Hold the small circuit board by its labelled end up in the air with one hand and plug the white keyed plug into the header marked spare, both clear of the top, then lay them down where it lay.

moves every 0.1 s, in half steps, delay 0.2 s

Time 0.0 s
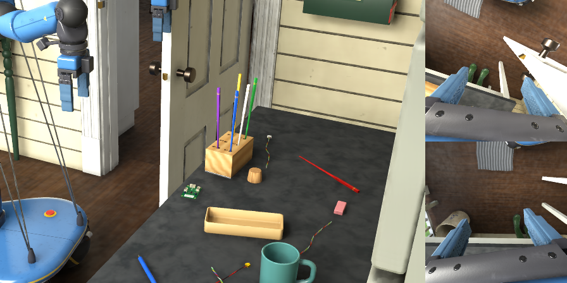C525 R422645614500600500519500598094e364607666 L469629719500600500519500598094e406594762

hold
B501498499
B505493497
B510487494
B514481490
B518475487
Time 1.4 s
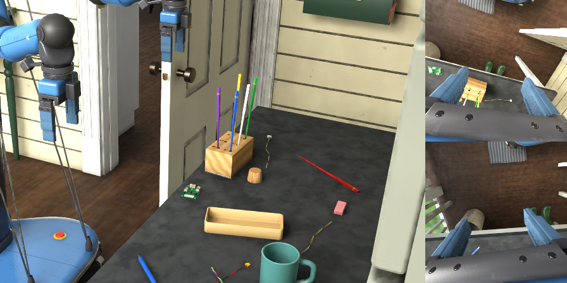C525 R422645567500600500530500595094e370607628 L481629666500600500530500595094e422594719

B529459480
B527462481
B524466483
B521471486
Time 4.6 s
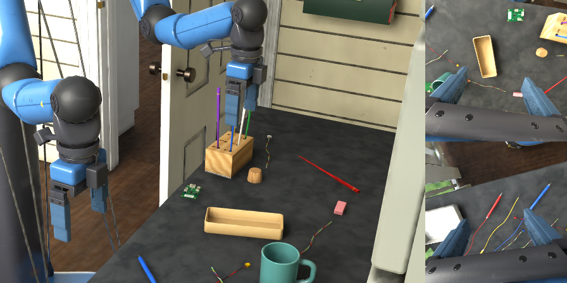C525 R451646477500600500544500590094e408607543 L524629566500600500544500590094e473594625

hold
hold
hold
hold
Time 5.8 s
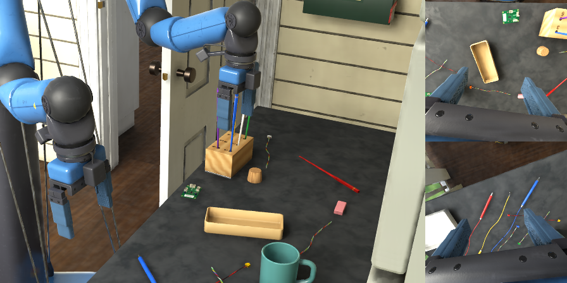C525 R453647483512599507553488584094e406608544 L520635570500600500558500582094e471597627

R525506555542542468460 L457574536498560500464
R524506550545540473460 L457576536500562500500
R523504546548540478460 L458576534500562500500
R521504546551540483500 L458576534500560500500
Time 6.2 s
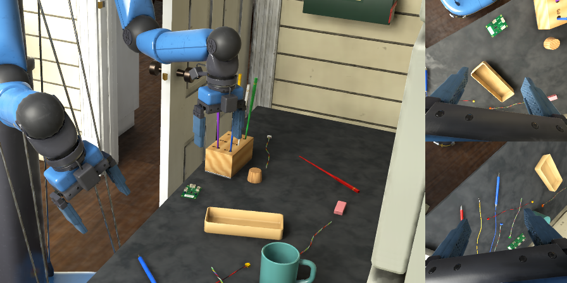C525 R459648495541587526568451555094e400611549 L511652578500600500588500547094e462605637

R519504543553538485460 L458574534500560500500
R519502543554538487460 L460568532500556500500
R518502541555536492473 L465560529498550500500
R516502538555534494500 L472546523498538500500
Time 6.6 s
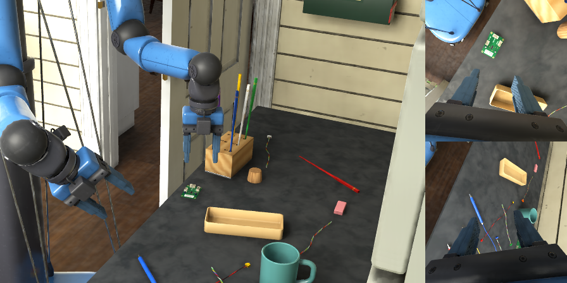C525 R463649505562567541570429509054e397612554 L501669585500600500600500501058e453610647

R516502536557532494500 L482532515500526500500
R517502534558532497500 L490516506500514500500
R515502532559530501500 L498504502
R513502534559528501500
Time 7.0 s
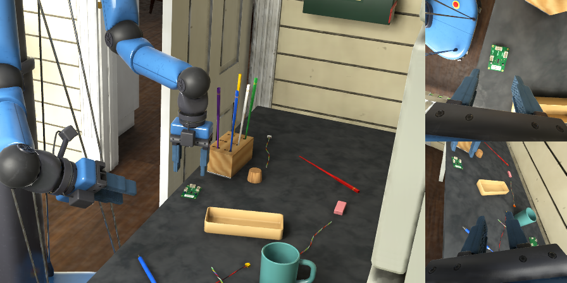C525 R467650513577544547563433460034e394613559 L496678589500600500597500475058e448612653

R513500532559526501500
R513502532561526503500
R514502530560524505500
R512502529560522505500
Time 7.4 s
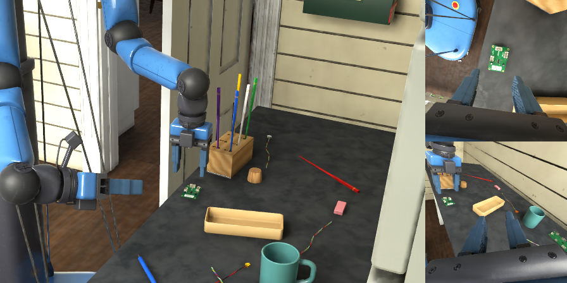C525 R471650520586523545551462422034e392613564 L496678589500600500597500475058e448612653

R512502527562522506500
R512504527562522506500
R512504527562522506500
R511504525562520506500
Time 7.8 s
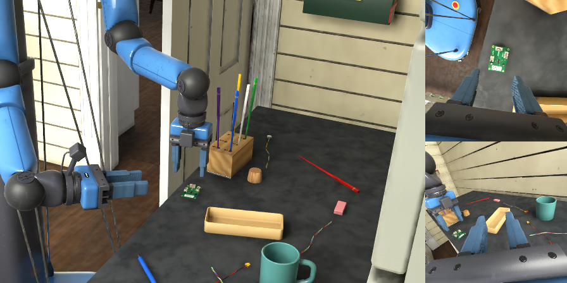C525 R474651527593507536536507407034e389614571 L496678589500600500597500475058e448612653

R511504525562518506500
R511504525562518506500
R511506525564518506500
R509506523564518506500
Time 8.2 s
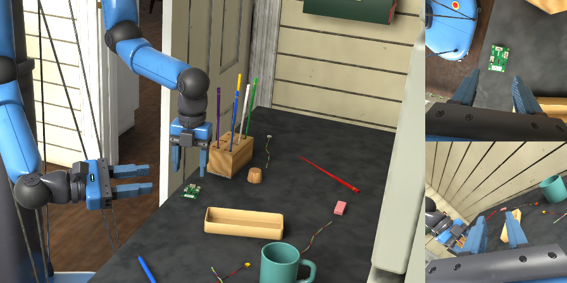C525 R477652532597497522521552417034e385613578 L496678589500600500597500475058e448612653

R509506523562518506500
R509508525562518506500
R509508525562518506500
R507508522558516505500
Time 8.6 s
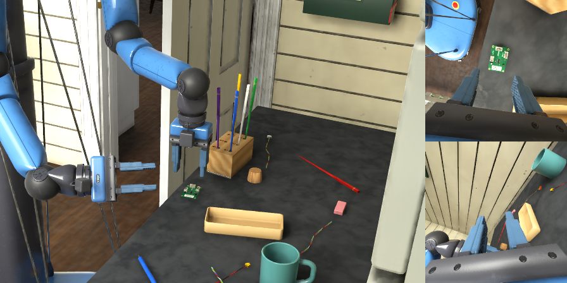C525 R479654538600494506508587451034e379612584 L496678589500600500597500475058e448612653

R506508518550514505500
R505506513540512505500
R504504511528508502500
R503502507514504501500
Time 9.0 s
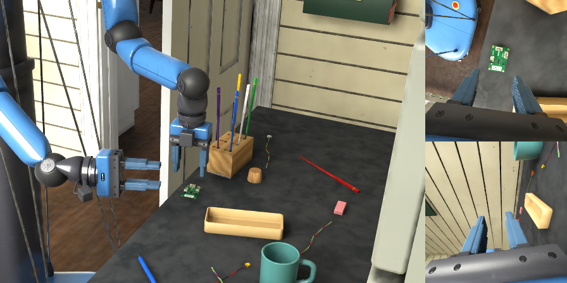C525 R481655542600498492501600491034e370610585 L496678589500600500597500475058e448612653

hold
hold
hold
L501512506
L503524513
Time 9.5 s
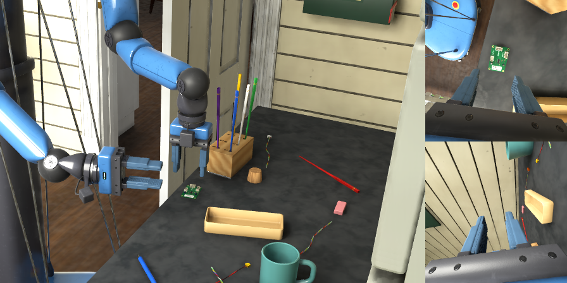C525 R481656543599500489500600500034e367610584 L496678589500600500597500475058e448612653

L506536518
L510544521
L508542520
L505536515
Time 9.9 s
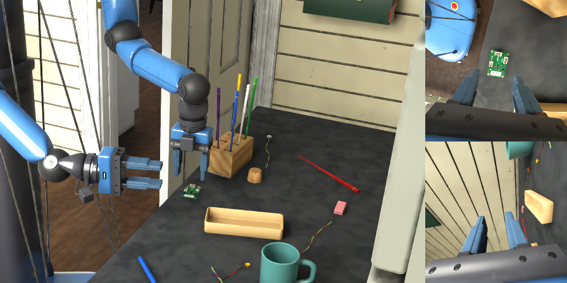C525 R481656543599500490500600500034e367610584 L497683592500600500597500475058e448612654

L503532507
L502526502
L502520500
L500514500
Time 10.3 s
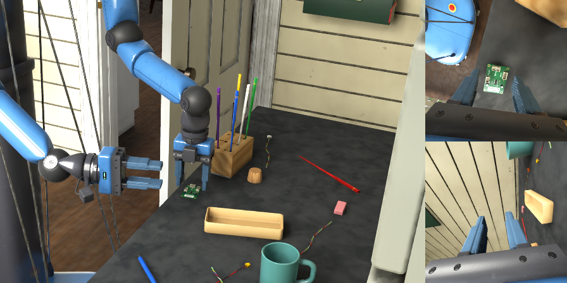C525 R481656543599500490500600500034e367610584 L498692595500600500597500475058e448612654

L500506500
hold
L500504502500500500460
R500500500 L500504502500500500460
L500504502500500500460
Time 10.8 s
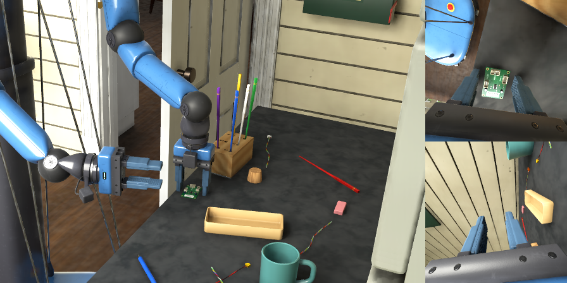C525 R481656543599500490500600500034e367610584 L498695595500600500597500475058e449612653

hold
hold
L500504500500500500460
L498502500500500500490
L498502500500500500490
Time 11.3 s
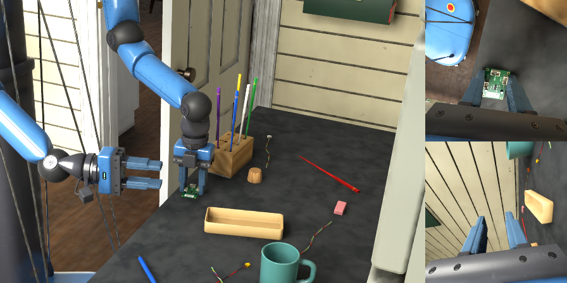C525 R481656543599500490500600500034e367610584 L498695595500600500597500475039e449612653

L498502500500500500490
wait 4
L500476500
L498450498500498500500
L499438487500480500500
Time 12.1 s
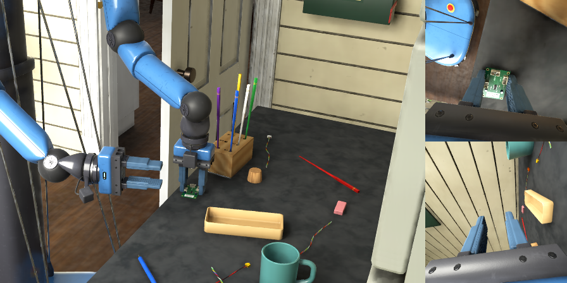C525 R481656543599500490500600500034e367610584 L498695595500600500597500475039e449612653

L500440473500460500500
L502456464500448500500
L501474459502442502500
L501480457500440502500
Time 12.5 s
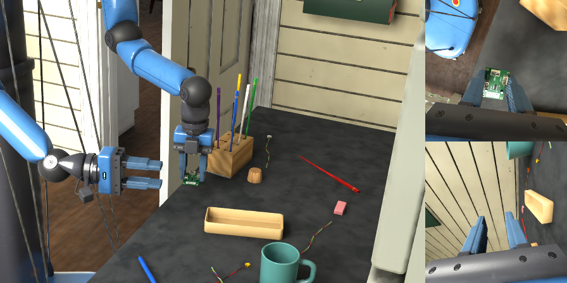C525 R481656543599500490500600500034e367610584 L498683592501600500600499490039e448612654

L501482457500438500500
L501482459500438500500
L501482459500438500500
L501482459500438500500
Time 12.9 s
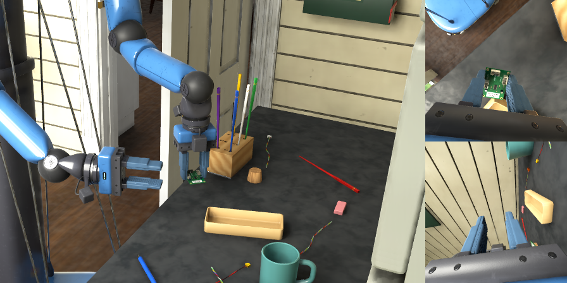C525 R481656543599500489500600500034e367610584 L498678583500600500593500536039e452610647

L501482459498438500500
L501482459498438500500
L501482459500438500500
L501480457500438500500
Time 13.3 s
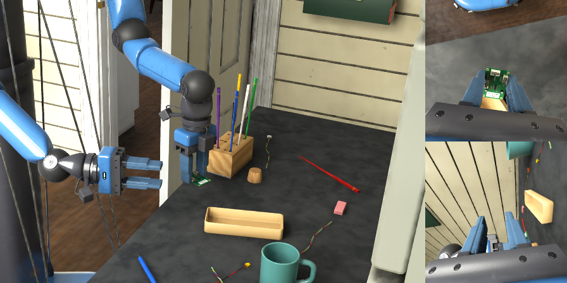C525 R481656543599500489500600500034e367610584 L499674574500600500566500575039e455608640

L499480457500438500500
L501482459500438502500
L501482459498438500500
L501482459498440500500
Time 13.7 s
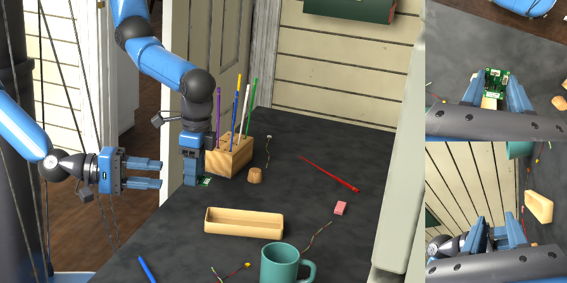C525 R481656543599500489500600500034e367610584 L499670564500600500523499597039e458604632

L501482459500440500500
L501480459500438500500
L501480459500438500500
L499482457500438500500
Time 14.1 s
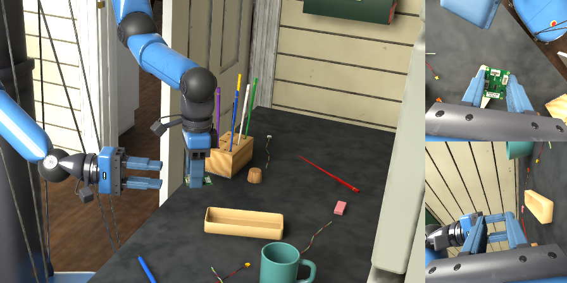C525 R481656543599500489500600500034e367610584 L499666555500600500476500597039e460599624

L499482457500438500500
L501480459498438500500
L501480459498438500500
L501482459500438500500
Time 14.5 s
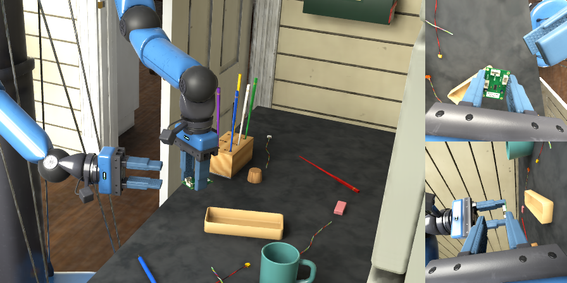C525 R481656543599500489500600500034e367610584 L499662545500600501433499575039e463593616

L501482459500438500500
L500482463500444500500
L495486468500452500500
L480496481500470500500
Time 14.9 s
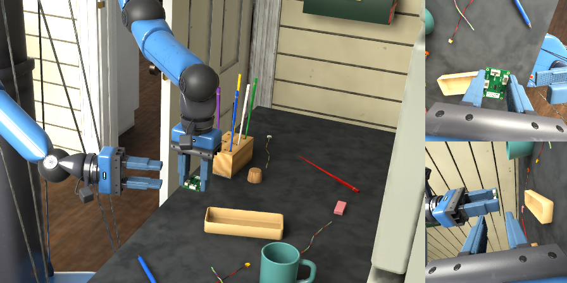C525 R481656543599500489500600500034e367610584 L499658536500600500406500535039e465585607

L468504495498488500500
L477504503
hold
hold
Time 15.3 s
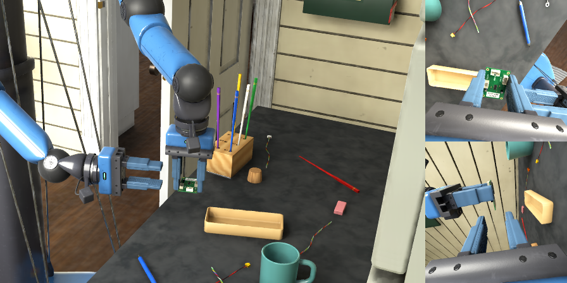C525 R481656543599500490500600500034e367610584 L495657532500600500401500511039e464582604

hold
L500500500502498500500
L500500500
R506500499 L500500500500500500500
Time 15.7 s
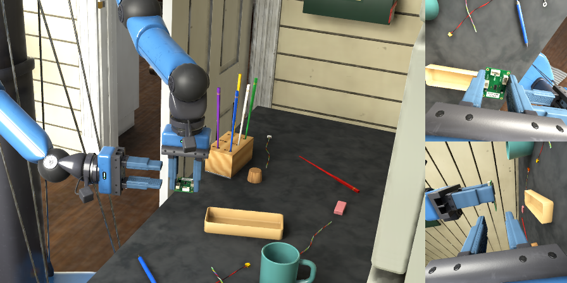C525 R481656543599500490500600500034e367610584 L494657532500600500401500511039e464582604

R517500498
R529498498
R542500497500502500500
R546500494
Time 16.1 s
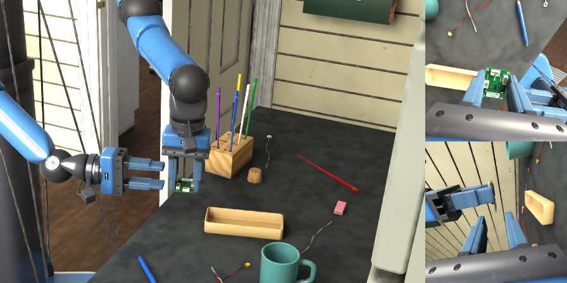C525 R483656543599500489500600500034e369610583 L494657532500600500401500510039e464582604

R542500495
R533500497
R525500499
R515498499
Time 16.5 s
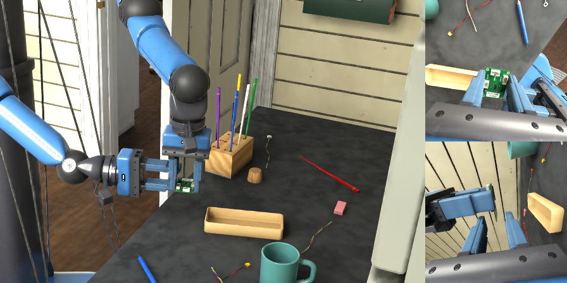C525 R493656542599500489500600500034e374612578 L495657532500600500401500510039e464582604

R506498499
hold
hold
R500500500500500500466
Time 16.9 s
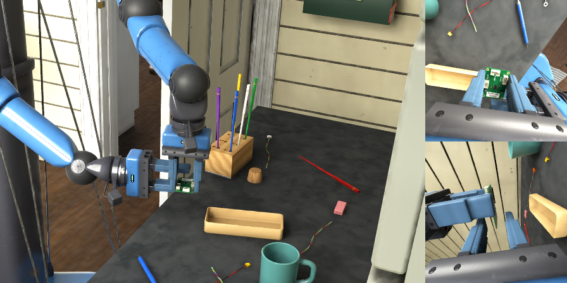C525 R496656542599500489500600500034e377613576 L494657532500600500401500510039e464582604

hold
hold
hold
hold
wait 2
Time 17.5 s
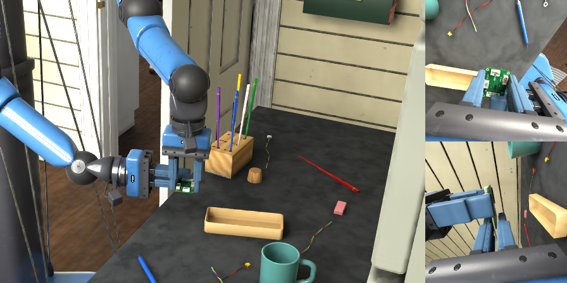C525 R496656542599500489500600500004e377613576 L494657532500600500401500510039e464582604

hold
hold
hold
L498500500500500500519
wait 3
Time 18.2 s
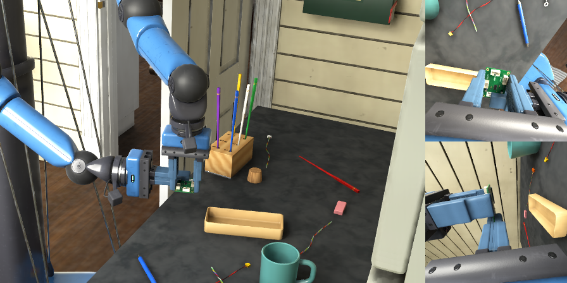C525 R496656542599501489500600500000e377613576 L494657532501600500401501511039e464582604

hold
hold
L502484500
L504456499
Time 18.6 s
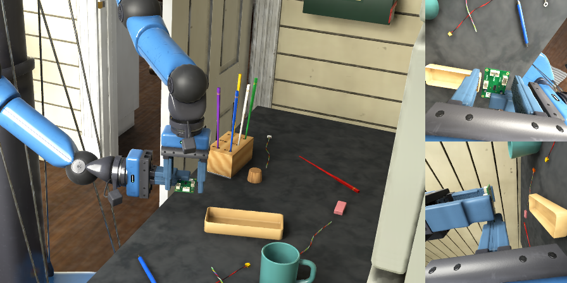C525 R496656542599500489500600500000e377613576 L494657532500600500401500511058e463582604

L520450511
L544466532500502500500
L558492562
L556514590
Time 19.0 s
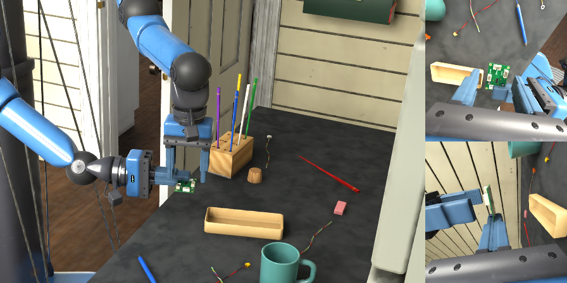C525 R496656541599500489500600500000e377613576 L496650532500600500401500510058e464584605

L552524606502502500500
L554524608502502498500
R498498502 L559520605
L563516602500502498500
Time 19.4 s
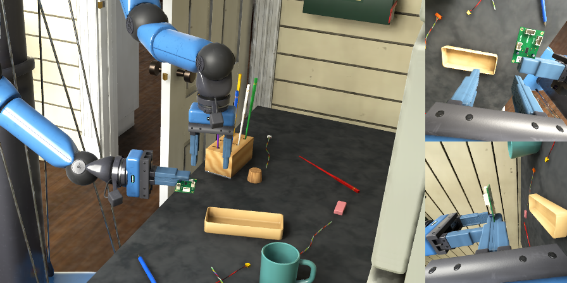C525 R497656541599500489500600500000e377613576 L509651550500600500401500512058e467593619

L569512597
L573510596502502498500
L578506593
L582502590502500498500
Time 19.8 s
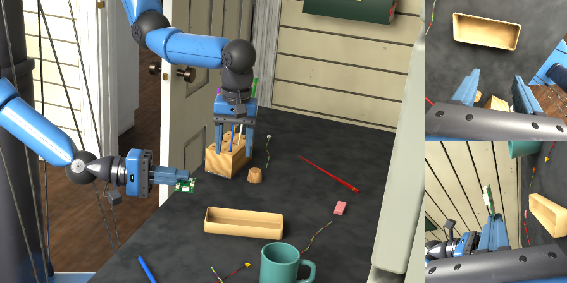C525 R496656542599500489500600500000e377613576 L523655573501600500401501513058e469601632

R500500500 L585498587503502497500
L586494585
L586492583504502499500
L586492585504502499500
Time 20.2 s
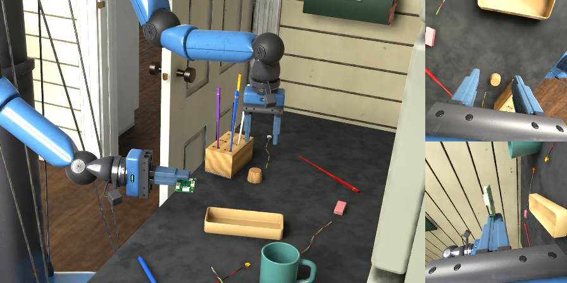C525 R496656542599500489500600500000e377613576 L541655594502600501401502514058e475600640

L580494590504502499500
L573498596504502499500
L559504603504502499500
L541512612502502498500
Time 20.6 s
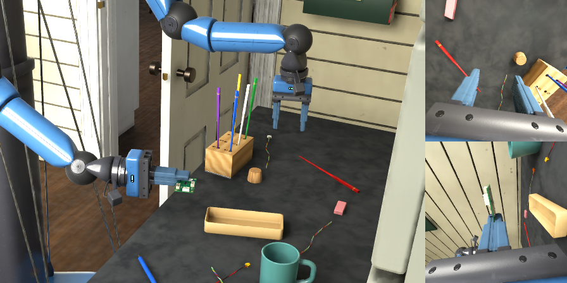C525 R496656542599500489500600500000e377613576 L560654613503600504401502516058e486596644

L521522615502504498500
L503530617504502499500
L489536614504502501500
L479540612504502501500
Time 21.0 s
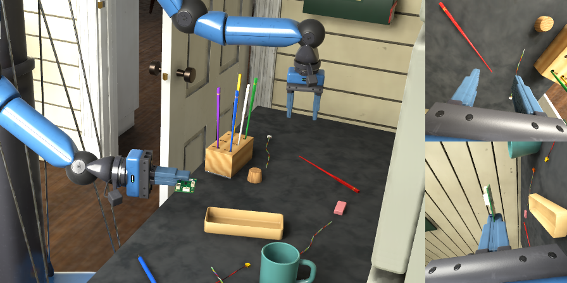C525 R496656542599500489500600500000e377613576 L570657638503600506402502518058e491595654

L474542609504502501474
L466544607
L463544600
L464540588502500500500
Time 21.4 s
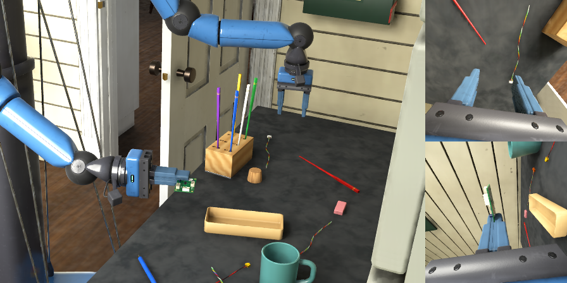C525 R496656542599500489500600500000e377613576 L566666663502600508402501520058e485600664

L471534574
L478526554
L486514534502500500500
L495506513
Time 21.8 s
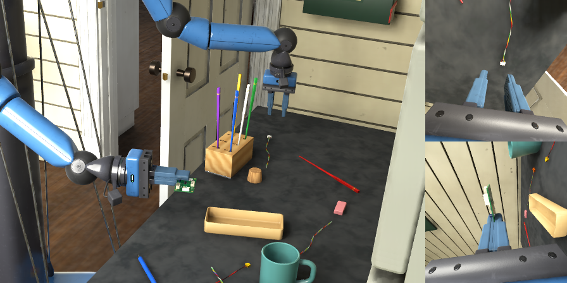C525 R496656542599500489500600500000e377613576 L559675683502600509402500520032e479603671

hold
hold
L498498500
hold
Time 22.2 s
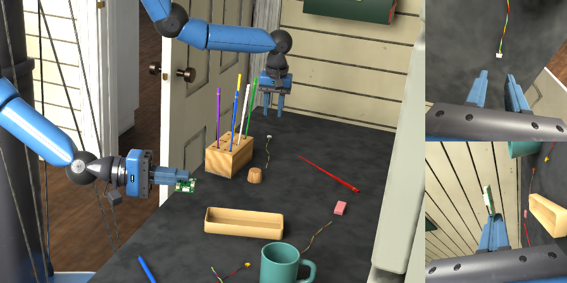C525 R496656542599500489500600500000e377613576 L557677688502600509402500520032e478604672

hold
L500512492
L498524483500496500500
L493536476500494500500
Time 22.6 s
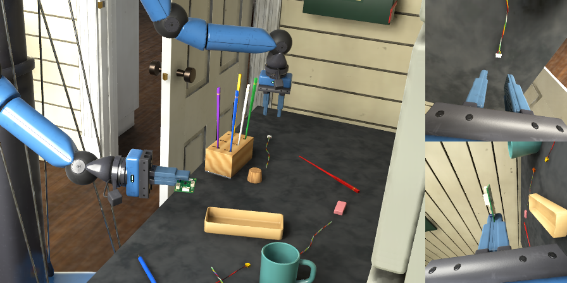C525 R496656542599500489500600500000e377613576 L557677688502600510402500520032e478604672

L492544472500492500500
L494544472500492500500
L495538478500494498500
L497534487
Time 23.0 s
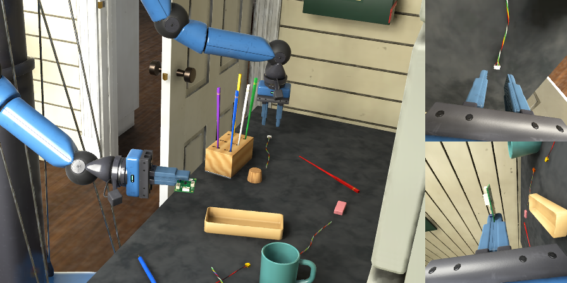C525 R496656542599500489500600500000e377613576 L556685683501600510401499516032e479603671

L499530494
L500520498
L500514500
L500508502
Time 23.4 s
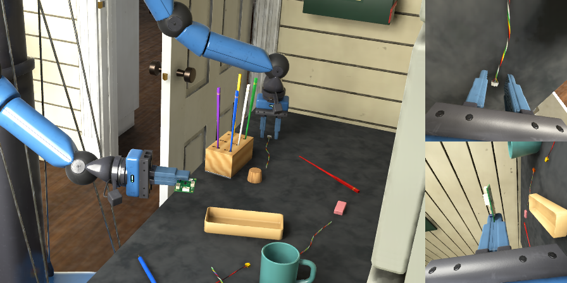C525 R496656542599500489500600500000e377613576 L555693679501599510401500513032e481602670

hold
hold
L500504500
hold
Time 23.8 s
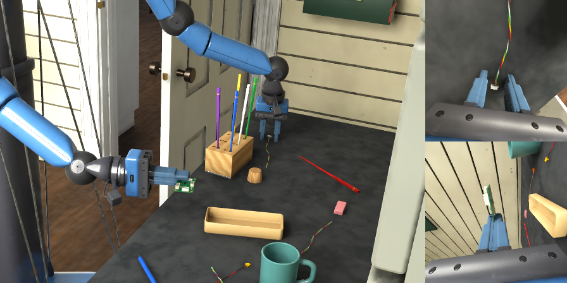C525 R496656542599500489500600500000e377613576 L555694679502599510401500513032e482601670

L500502502
L500502502500500500496
hold
hold
hold
